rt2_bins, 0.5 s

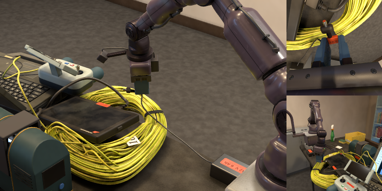R 494 -147 120, 4 -15 -99, 67 -73 13, 19. Camera -229 692 745, 56 -65 -51, -75 -66 2

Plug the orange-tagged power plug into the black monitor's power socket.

0 126 129 120 110 116 190 255
